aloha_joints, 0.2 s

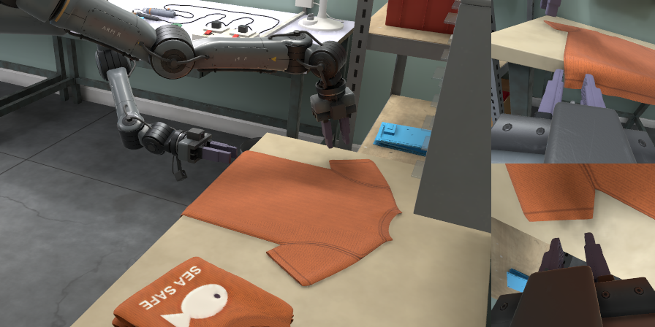R joints 54 -14 0 39 40 -78 51, 719 -133 801, 23 4 -97, -96 -15 -23, 32. L joints 10 7 -75 77 49 3 24, 457 -106 737, 91 -42 1, -42 -91 6, 28. Torso joints 341. Base. Camera 452 -1321 1366, 3 88 -47, 100 -2 4
[0.168, 0.126, -1.301, 1.349, 0.849, 0.060, 0.415, 0.30, 0.946, -0.244, -0.008, 0.682, 0.697, -1.360, 0.897, 0.34, 0.341, 0.000, 0.000, 0.000]

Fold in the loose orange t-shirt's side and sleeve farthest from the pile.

[0.180, 0.130, -1.311, 1.353, 0.848, 0.039, 0.364, 0.30, 0.953, -0.248, 0.004, 0.669, 0.711, -1.337, 0.931, 0.33, 0.341, 0.000, 0.000, 0.000]
